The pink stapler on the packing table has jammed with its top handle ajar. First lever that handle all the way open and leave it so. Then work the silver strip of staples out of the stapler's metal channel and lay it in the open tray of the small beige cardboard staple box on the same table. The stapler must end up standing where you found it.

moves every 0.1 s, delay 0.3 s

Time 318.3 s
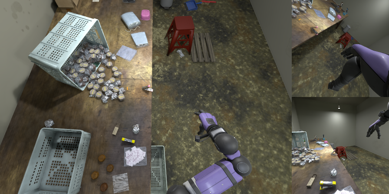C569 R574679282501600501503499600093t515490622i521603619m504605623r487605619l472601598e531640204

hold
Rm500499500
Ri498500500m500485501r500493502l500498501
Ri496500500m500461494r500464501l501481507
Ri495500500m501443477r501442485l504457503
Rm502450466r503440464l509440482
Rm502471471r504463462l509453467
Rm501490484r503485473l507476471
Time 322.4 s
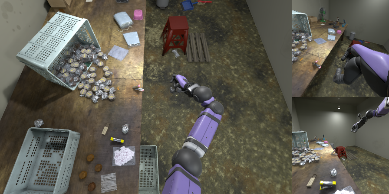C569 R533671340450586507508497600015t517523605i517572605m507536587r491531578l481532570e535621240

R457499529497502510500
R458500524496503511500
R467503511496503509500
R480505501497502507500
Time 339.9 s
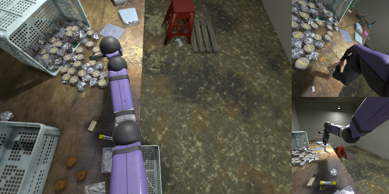C569 R457647358502599490477510597000t522532605i519562605m507532570r492528564l483531557e486611258

R505510504507490484500
R505510503507490484500
R505513500507490484500
R505514500508490485500
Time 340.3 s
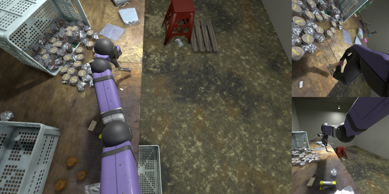C569 R460650361526596501464509593000t520532605i519562605m507532570r492528564l483531557e476609257

R505516498509491485500
R504518496509491485500
R503521495510492485500
R502525495510492485500
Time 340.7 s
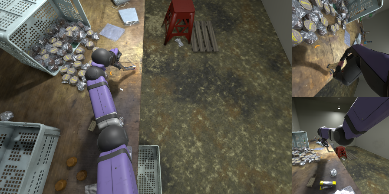C569 R462655362545588516453508588000t520532605i519562605m507532570r492528564l483531557e473613253

R502528494510494487500
R500529494508495489500
R499526495506497492500
R498520496505498494500
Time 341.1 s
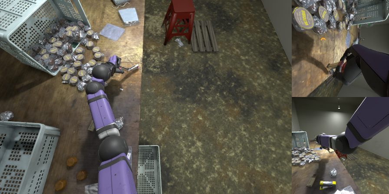C569 R464665360560573533445507584000t520532605i519562605m507532570r492528564l483531557e473621245

R498513499502500498500
R498507500497504505500
R499501504493508510500
R499499506491510513500
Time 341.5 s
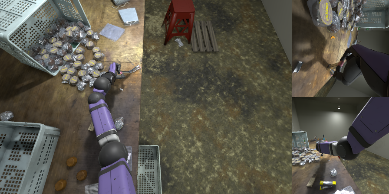C569 R464673359565565539444507582000t520532605i519562605m507532570r492528564l483531557e472623242

R498500505491511514500
R498501504491511514500
R498501505492510515500
R499500506493510515500
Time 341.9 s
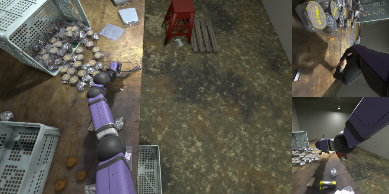C569 R463674360557579523454507588000t519532605i519562605m507532570r492528564l483531557e471616249

R499500505493511515500
R499500505494512515500
R499500506495512515500
R499501505495511515500
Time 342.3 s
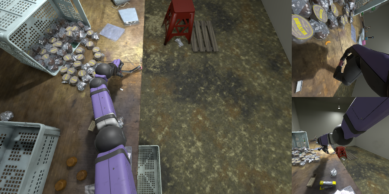C569 R461675361541591507466508594000t519532604i519562605m507532570r492528564l483531557e472609256

R499501506496511515500
R500501506497512515500
R500501506498512516500
R500501506498512516500
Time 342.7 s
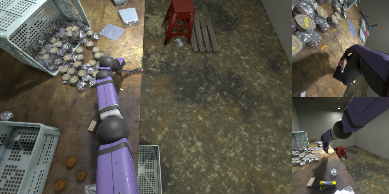C569 R460675363521598495480509598000t519532604i519562605m507532570r492528564l483531557e476603261

R500500507499513515500
R500500507499513515500t500515490
R501501506500513514500
R502501507501514514500
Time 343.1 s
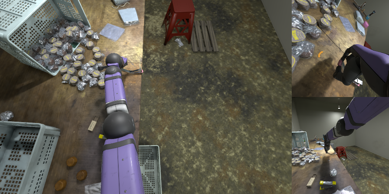C569 R459675366498600491496509599000t520532605i519562605m507532570r492528564l483531557e481600265

R501502506501512512500
R501501504501509509500
R500500502501505505500
R500501500
